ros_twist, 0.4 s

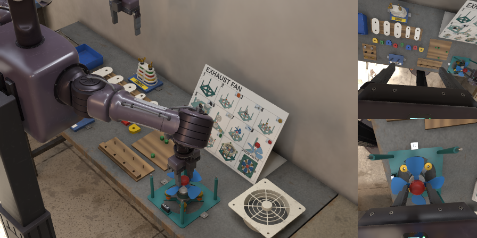R 339 -330 108, 0 0 -100, 100 -8 0, 45. L 510 115 467, 0 0 -100, 0 -100 0, 110. Base. Camera -576 -1173 1452, 55 52 -65, 68 -73 -1

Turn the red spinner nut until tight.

right_twist: {linear: {x: 0.000, y: 0.001, z: 0.001}, angular: {x: 0.00, y: -0.01, z: -0.77}}
right_gripper: {position: 0.033}
left_twist: {linear: {x: 0.000, y: 0.000, z: 0.000}, angular: {x: 0.00, y: 0.00, z: 0.00}}
left_gripper: {position: 0.110}
cmd_vel: {linear: {x: 0.000, y: 0.000}, angular: {z: 0.000}}
